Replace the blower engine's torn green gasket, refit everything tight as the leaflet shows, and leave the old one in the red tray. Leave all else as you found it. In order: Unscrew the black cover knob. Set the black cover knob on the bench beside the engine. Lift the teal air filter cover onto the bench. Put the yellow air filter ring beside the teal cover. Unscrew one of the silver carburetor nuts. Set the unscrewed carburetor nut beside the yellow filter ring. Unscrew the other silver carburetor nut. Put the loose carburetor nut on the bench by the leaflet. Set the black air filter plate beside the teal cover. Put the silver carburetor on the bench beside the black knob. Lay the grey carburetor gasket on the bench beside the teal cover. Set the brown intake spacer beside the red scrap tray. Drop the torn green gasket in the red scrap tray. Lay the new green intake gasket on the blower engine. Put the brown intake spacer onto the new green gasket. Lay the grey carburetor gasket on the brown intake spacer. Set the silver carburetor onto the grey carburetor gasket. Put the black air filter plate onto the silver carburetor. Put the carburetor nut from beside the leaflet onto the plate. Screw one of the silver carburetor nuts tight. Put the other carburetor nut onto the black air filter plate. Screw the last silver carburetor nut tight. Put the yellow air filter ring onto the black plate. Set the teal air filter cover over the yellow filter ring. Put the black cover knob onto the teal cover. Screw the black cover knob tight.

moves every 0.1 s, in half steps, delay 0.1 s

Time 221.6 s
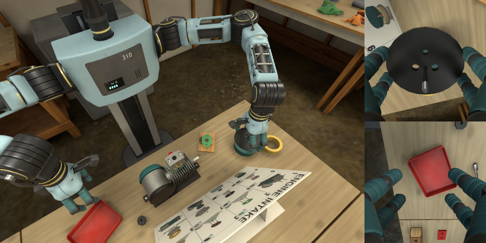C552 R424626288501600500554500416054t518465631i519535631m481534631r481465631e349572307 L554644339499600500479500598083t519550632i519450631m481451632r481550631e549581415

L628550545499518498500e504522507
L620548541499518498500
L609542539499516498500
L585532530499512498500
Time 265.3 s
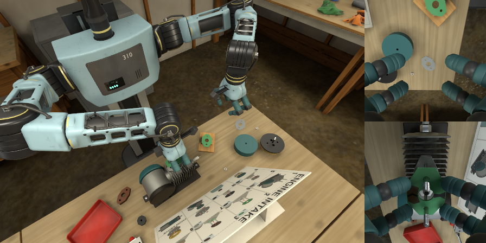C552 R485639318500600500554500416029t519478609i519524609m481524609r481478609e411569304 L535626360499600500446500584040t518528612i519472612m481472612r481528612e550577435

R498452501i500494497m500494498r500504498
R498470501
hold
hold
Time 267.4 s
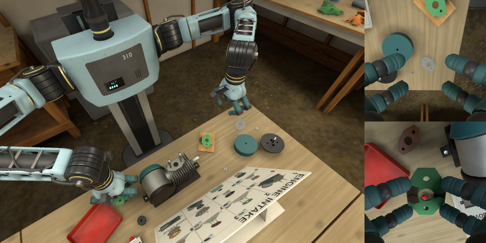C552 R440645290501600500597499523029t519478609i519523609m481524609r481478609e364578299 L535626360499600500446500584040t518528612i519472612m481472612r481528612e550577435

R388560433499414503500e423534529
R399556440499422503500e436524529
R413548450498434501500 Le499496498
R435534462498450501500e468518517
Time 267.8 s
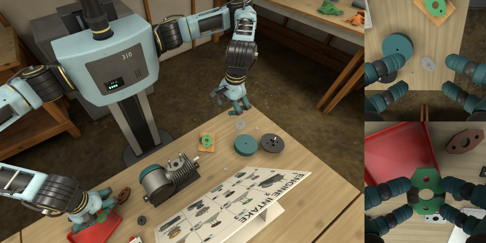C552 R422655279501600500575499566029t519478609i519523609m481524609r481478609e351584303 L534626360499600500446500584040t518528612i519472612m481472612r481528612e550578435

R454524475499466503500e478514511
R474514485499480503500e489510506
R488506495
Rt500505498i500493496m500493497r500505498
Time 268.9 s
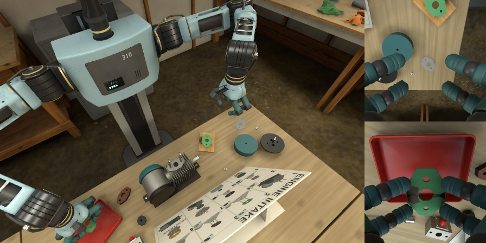C552 R413661274500600500556500583029t519478609i519523609m481524609r481478609e346586306 L534626360499600500446500584040t518528612i519472612m481472612r481528612e550577435

hold
hold
R499508503
R496520501
R494540502
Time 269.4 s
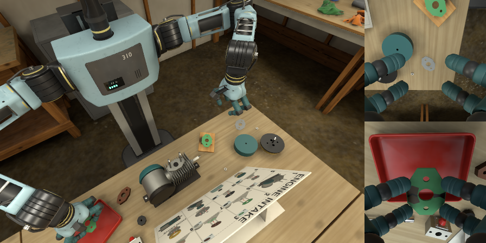C552 R413661274500600500556500583029t519478609i519523609m481524609r481478609e346586306 L534626360499600500446500584040t518528612i519472612m481472612r481528612e550577435

R494556500
R496568501
R496570501i500493497m500493497r500505498
R499564503t500505497i500492496r500506497
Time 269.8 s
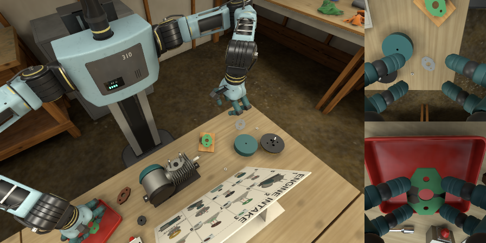C552 R413669274500600500556500583029t519478609i519523609m481524609r481478609e348588305 L534626360499600500446500584040t518528612i519472612m481472612r481528612e550577435

R499552503t500506497m500492496r500507496
R499538503
R498528501
R499516503t500505498i500493496m500493497r500506497
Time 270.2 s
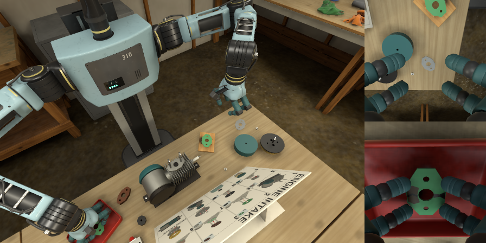C552 R413678274500600500556500583029t519478609i519523609m481524609r481478609e350591303 L534626360499600500446500584040t518528612i519472612m481472612r481528612e550577435

Rt500504498i500494497m500494497r500504498
hold
hold
Rt500502499i500497499m500497499r500502499 L496508501500494500500
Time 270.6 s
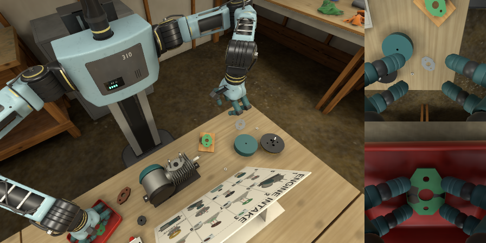C552 R413680274500600500556500583029t519478609i519523609m481524609r481478609e350591303 L534626360499600500446500584040t518528612i519472612m481472612r481528612e550577435

Rt500501500i500501500m500500501r500501500 L490518503500488500500
Rt500498500i500502500m500502501r500498500 L480540502500474500500
Rt500496501i500503502m500503502r500497502 L470560503499460498500
Rt500494503i500503503m500504503r500495503 L459584505499444498500
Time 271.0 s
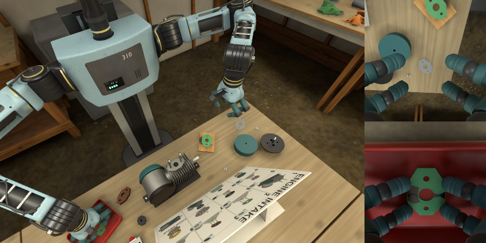C552 R413681274500600500556500583031t519478609i519524609m481525610r481477609e350591303 L533630360500600500438500579040t518528612i519472612m481472612r481528612e550577435

R498496501 L451600505500434500500
R498486501i500502502m500504503 L445610505500426500500e504518473
R498470501i500502501e494486500 L443614506498424501500
R501436502i500501500m500501500e485480507 L447604506498430501500
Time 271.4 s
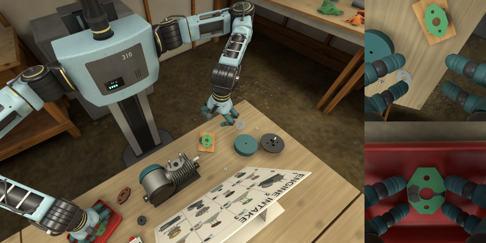C552 R412679274500600500556500583038t519473612i519527612m481528613r481473612e350591303 L525646360500600501414500551040t518528612i519472612m481472612r481528612e550581432

R502408506500508500500m500499499e479472513 L456588506498440501500
R506396513500538500500e479472513 L466564507498456501500
R513398521502570499500 L476544503498470501500
R519406526502596499500 L486524502498482501500
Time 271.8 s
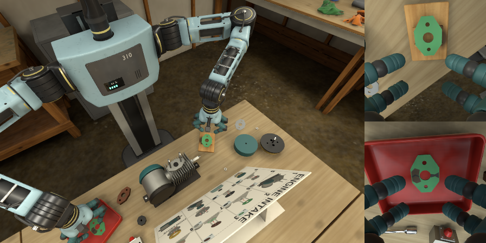C552 R413666275500600499564500577039t519472612i519528612m481528612r481473612e347588305 L518660361500600501402500520040t518528612i519472612m481472612r481528612e551584427

R522412529502610499500
R520416531503616501500
R523416533503618501500
R523416533502618499500e510474497
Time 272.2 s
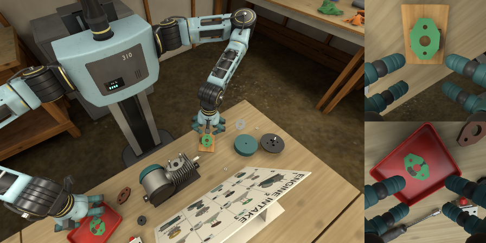C552 R416651279501600500596500527039t519472612i519528612m481528612r481473612e345585306 L517663361500600500401500515040t518528612i519472612m481472612r481528612e551585426

R523416533500618500500
R520418531502616499500
R520420531502614499500
R520424529502606499500
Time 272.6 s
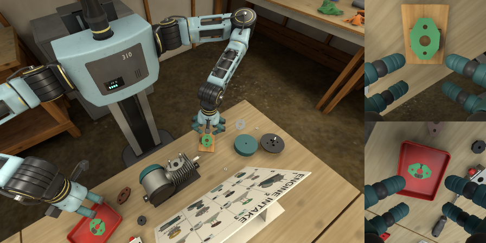C552 R420638284500600499592499462039t519472612i519528612m481528612r481473612e346581306 L517663361500600500401500515040t518528612i519472612m481472612r481528612e551584426

R517432526502596499500e516472497
R513450521502574499500
R509464514500552500500
R505480509501528502500
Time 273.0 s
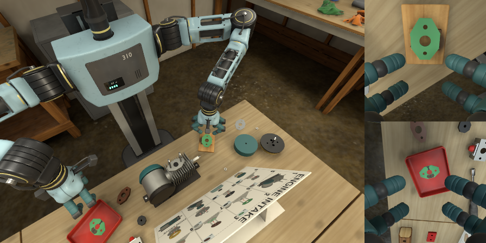C552 R423627288501600500561499421039t519472612i519528612m481528612r481473612e348577306 L517663361500600500401500515040t518528612i519472612m481472612r481528612e551584426

hold
R499496503500504500500
hold
hold
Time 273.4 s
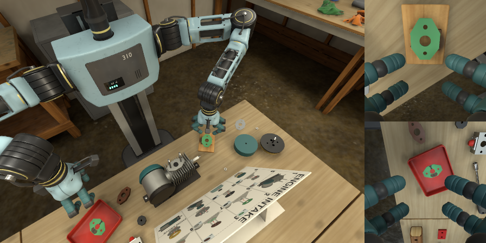C552 R423626288500600500554500416039t519472612i519528612m481528612r481473612e349575306 L517663361500600500401500515040t518528612i519472612m481472612r481528612e551584426

hold
L501510502
L500522500
L500540500500502500500
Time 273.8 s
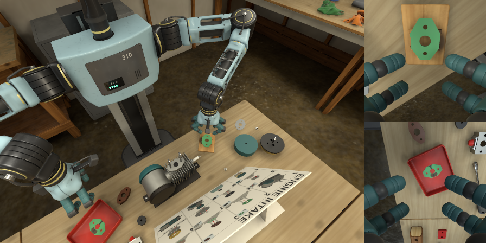C552 R423626288500600500554500416039t519472612i519528612m481528612r481473612e349576306 L517663361500600500401500515040t518528612i519472612m481472612r481528612e551585426

L500554500
L499560503
L499556503
L499544503
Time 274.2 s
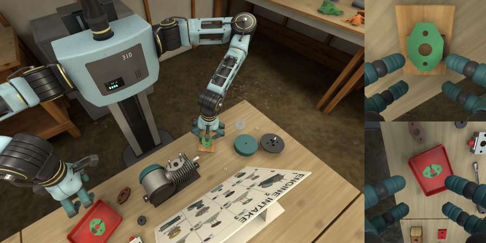C552 R423626288500600500554500416039t519472612i519528612m481528612r481473612e349576306 L517672361500600500401500516040t518528612i519472612m481472612r481528612e551587423

L498532501
hold
hold
L501502502
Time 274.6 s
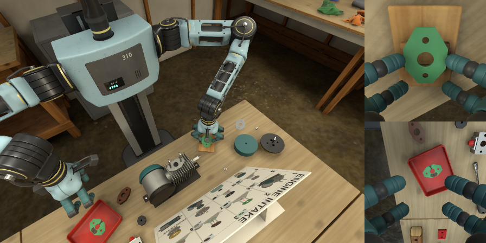C552 R423626288500600500554500416039t519472612i519528612m481528612r481473612e349576306 L517677361500600500401500516040t518528612i519472612m481472612r481528612e551590421

hold
hold
Lm500509497r500491497
Lt500498499i500503499m500503499r500497499
Lt500496498i500506498m500504498r500496498
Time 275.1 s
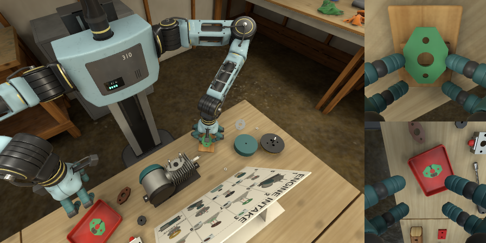C552 R423626288500600500554500416039t519472612i519528612m481528612r481473612e349576306 L517677361500600500401500516040t518528612i519472612m481474612r481526612e551590422

hold
L499498503t500495497i500506496m500503497r500497497
L499492503
L499486503i500505497m500503498r500497498
L500478500t500495498i500506497m500504498r500496498
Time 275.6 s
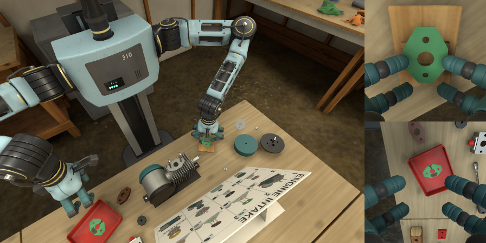C552 R423626288500600500554500416039t519472612i519528612m481528612r481473612e349576306 L517677361500600500401500516032t518524609i519476610m481479608r481521609e551590422

L498466501t500495497i500507496m500504498r500496498
L498454501t500494497i500508496m500504498r500496498
L499450503i500509496m500504499r500496499
L501456502t500493497i500510495m500503499r500497499
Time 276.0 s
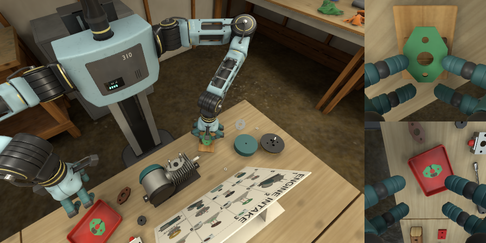C552 R423626288500600500554500416039t519472612i519528612m481528612r481473612e349576306 L517672361500600500401500516032t518524609i519476610m481483606r481517606e551588423

L499470503e498486501
hold
L498492501
L500496500
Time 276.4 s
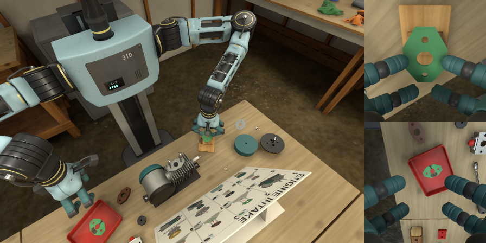C552 R423626288500600500554500416039t519472612i519528612m481528612r481473612e349576306 L517666361500600500401500516031t518523609i519476610m481485606r481515606e551586425

hold
hold
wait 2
L494490495500504500500
L489478487500508500500
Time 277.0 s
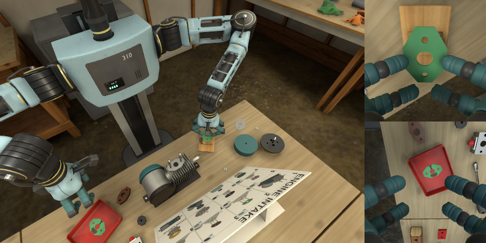C552 R423626288500600500554500416039t519472612i519528612m481528612r481473612e349576306 L517666361500600500401500516031t519523609i519476610m481485606r481515606e551586425

L478458471500518500500
L470438457500526500500
L458418442500534500500
L453404431500540500500
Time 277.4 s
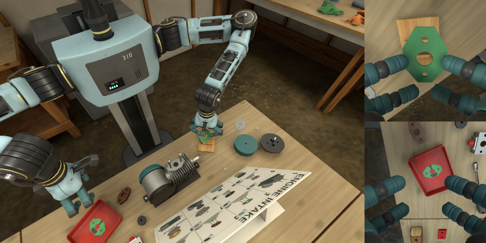C552 R423626288500600500554500416039t519472612i519528612m481528612r481473612e349576306 L514659356500600500403500526031t519523609i519476610m481485606r481515606e551584421

L447396427500544500500e477450421
L447394425500546500500
L444396423500546500500
L443400420500548500500
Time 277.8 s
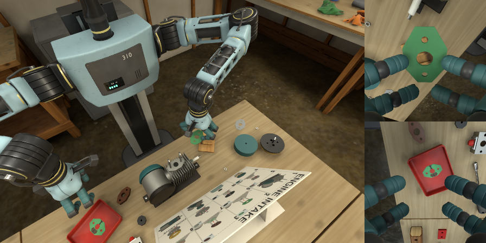C552 R423626288500600500554500416039t519472612i519528612m481528612r481473612e349576306 L505642343501600500413500549031t519523609i519476610m481485606r481515606e547576408

L437416413500552500500
L432436406501556502500
L435466407499554503500e439490408
L443492420498548501500
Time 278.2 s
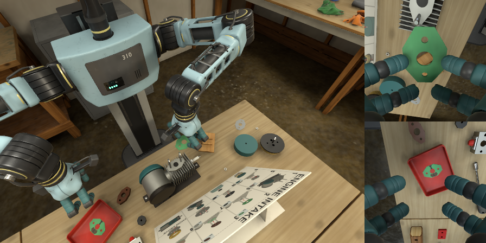C552 R423626288500600500554500416039t519472612i519528612m481528612r481473612e349575306 L495629329500600501431499572031t519523609i519476610m481485606r481515606e539571394

L462516447498534501500
L478528471
L493524492498508501500
hold
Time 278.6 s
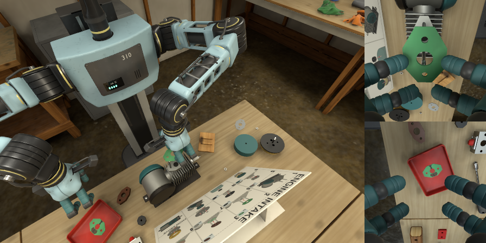C552 R423626288500600500554500416039t519472612i519528612m481528612r481473612e349575306 L488631320500600501445499584031t519523609i519476610m481485606r481515606e531571383

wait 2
L501500502
hold
L501502502498500501500
L501508504
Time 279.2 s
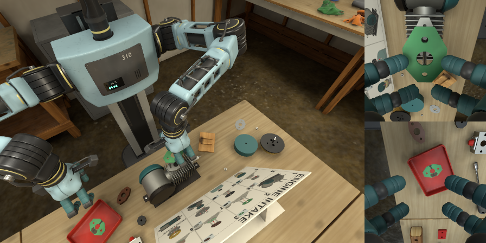C552 R423626288500600500554500416039t519472612i519528612m481528612r481473612e349576306 L489632319500600501446500584031t519523609i519476610m481485606r481515606e531572382

L501512504
L501516504
L501514504
hold
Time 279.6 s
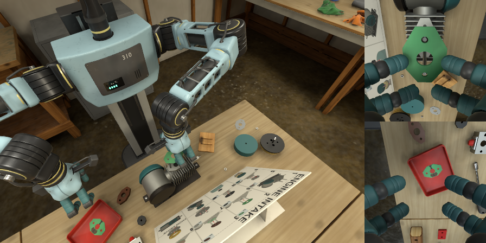C552 R423626288500600500554500416039t519472612i519528612m481528612r481473612e349576306 L489634320500600500446500584031t519523609i519476610m481485606r481515606e532573383

hold
L501500502
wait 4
L501498504
L504498505
hold
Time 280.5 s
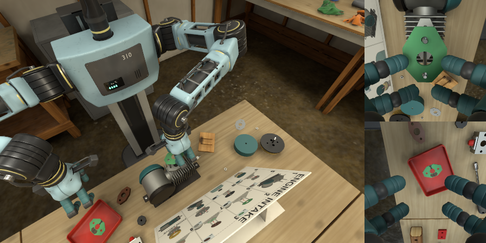C552 R423626288500600500554500416039t519472612i519528612m481528612r481473612e349576306 L489635319500600500446500584031t519523609i519476610m481485606r481515606e532574383

hold
hold
L501506504
L501512504
L499518504500502500500
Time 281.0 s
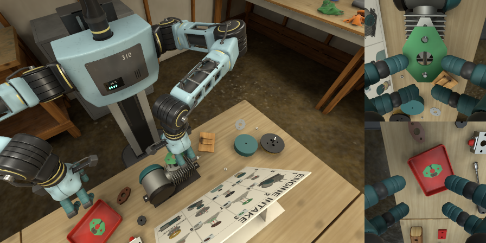C552 R423626288500600500554500416039t519472612i519528612m481528612r481473612e349575306 L489635320500600500446500584031t519523609i519476610m481485606r481515606e532574383

L499518504
hold
L501508502
Lt500495498i500511494
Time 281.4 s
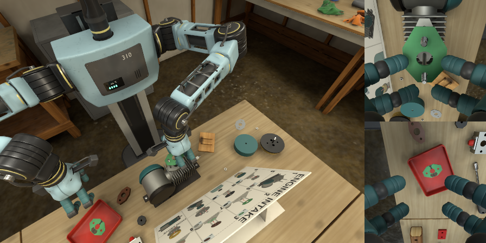C552 R423626288500600500554500416039t519472612i519528612m481528612r481473612e349575306 L489638320500600500446500584031t519523609i519475610m481485606r481515606e532575382

L501500502
hold
hold
L501508504
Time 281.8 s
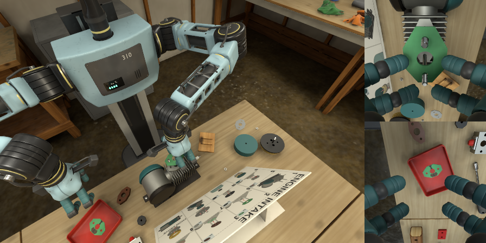C552 R423626288500600500554500416039t519472612i519528612m481528612r481473612e349576306 L489638320500600500447500584031t519524610i519476610m481485606r481515606e532575382

L501518504
L501532504
L503544503
L503548503e501516497
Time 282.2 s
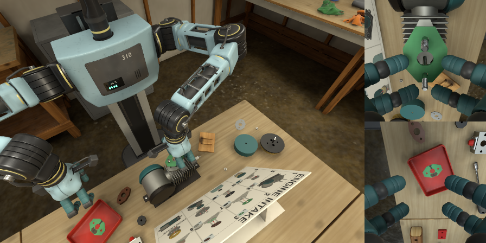C552 R423626288500600500554500416039t519472612i519528612m481528612r481473612e349576306 L489641320500600500447500584031t519524610i519476610m481485606r481515606e532576382

L503546503
L503536503
L503526503
L503514503
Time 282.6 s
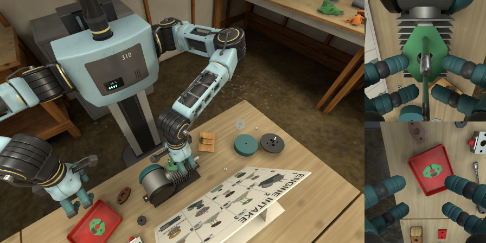C552 R423626288500600500554500416039t519472612i519528612m481528612r481473612e349575306 L489648319500600500447500585031t519524610i519476610m481485606r481515606e532579381

hold
hold
hold
hold
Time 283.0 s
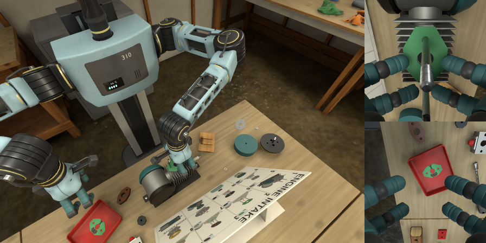C552 R423626288500600500554500416039t519472612i519528612m481528612r481473612e349575306 L489650319500600500447500585031t519524610i519476610m481485606r481515606e532580381

Rt500495506i500505506m500505506r500495506
Rt500483515i500517515m500517515r500483515
Rt500471518i500530519m500530519r500470519
Rt500468512i500529514m500529514r500471514
Rt500479505
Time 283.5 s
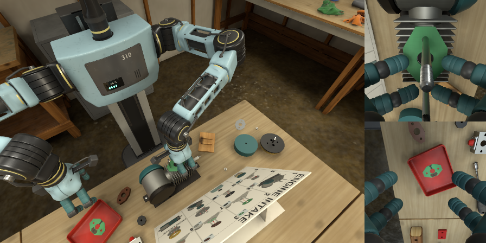C552 R423626288500600500554500416071t519456627i519542625m481542625r481458625e349575306 L489650319500600500447500585031t519524610i519476610m481485606r481515606e532580381

Rt500490501i500513501m500513501r500487501
Rt500497500
hold
R501500504t500506500i500494500m500494500r500506500 Lt500495498i500508496
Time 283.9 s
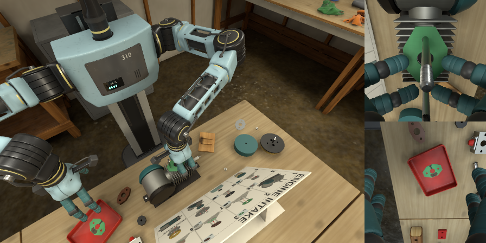C552 R423626288500600500554500416112t519434632i519565631m481565632r481436631e349575306 L489650319500600500447500585031t519524610i519476610m481485606r481515606e532580381

R504506505500496500500t500512500i500488500m500488500r500511500 Lt500498499i500503499
R505516509500492500500r500511500 Lt500501500i500499500m500499500r500501500
R509530514500486500500t500510499i500490499m500490499r500510499 Lt500503501i500498501m500497500r500503500
R512544519500480500500t500510499i500490499m500490499r500510499 Lt500504502i500496502m500494500r500506500
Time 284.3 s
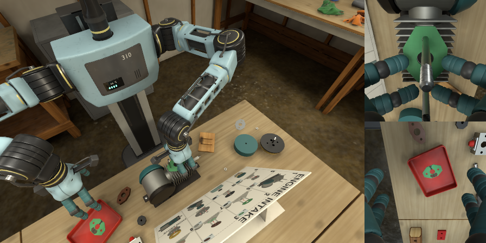C552 R423627288500600500556500417096t519444632i519556632m481556632r481444632e349576306 L489650319500600500447500585032t519524610i519476610m481485606r481515606e532580381

R516560524500474500500t500511500i500489500m500489500r500511500 Lt500507505i500492505m500490505r500510505
R518574530500468500500t500512500i500488500m500489500r500512500 L499498503i500492506m500490506r500510506
R521584533500464500500t500512500i500488500m500488500r500512500 L499486503t500503502i500493505
R522590535500460500500t500512500i500488500m500489500r500511500 L501468504t500499499i500499501m500495503r500505503
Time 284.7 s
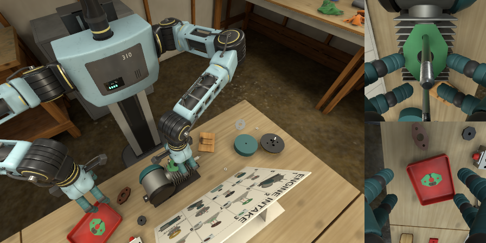C552 R426636291500600500566500425072t519457631i519544631m481545631r481456631e350578304 L489650320500600500447500584043t519530614i519470614m481477609r481523609e532580381

R522590535500460500500t500505500i500490500m500490500r500510500e526516483 L504436507t500498498i500503498
R522588535500460500500t500504500i500495500m500495500r500505500e528516483 L512410513i500504497
R519576532499466498500t500501500i500499500m500499500r500501500e531512486 L534400533t500499499
R515566527499470498500t500506499i500494499m500494499r500506499e525516488 L560408556
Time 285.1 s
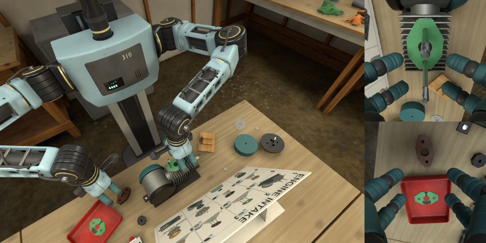C552 R429651297499600500581501441050t519467631i519533631m481533631r481467631e355581301 L490642320500600500447500585042t519528613i519470614m481472612r481528612e533576383

R513548521499478498500t500501500i500499500m500499500r500501500 L586434580i500501499
R509534516500484500500t500504499i500493499m500493499r500507499 L601458594
Rt500499500i500501500m500501500r500499500 L607478600e555500621
Rm500501500r500499500 L610486601502498499500
